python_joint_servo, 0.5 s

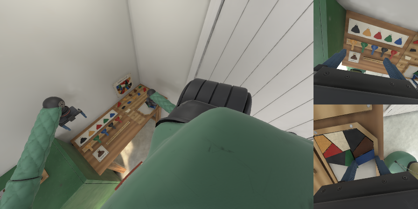R joints -10 25 14 97 27 -92 78, 513 -585 19, 0 0 -100, -100 -4 0, 54. L joints 44 15 -54 91 44 -106 55, 763 -35 262, 0 0 -100, 0 -100 0, 110. Torso joints 945. Base. Camera 104 -66 930, 34 -50 -80, -83 -57 0
right.servo_j([-0.183, 0.439, 0.252, 1.698, 0.465, -1.609, 1.355])
right.gripper.move(0.054)
left.servo_j([0.769, 0.259, -0.942, 1.596, 0.768, -1.849, 0.960])
left.gripper.move(0.110)
torso.move(0.945)
base.move(0.000, 0.000, 0.000)

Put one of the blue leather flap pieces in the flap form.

right.servo_j([-0.183, 0.441, 0.253, 1.701, 0.467, -1.613, 1.355])
right.gripper.move(0.069)
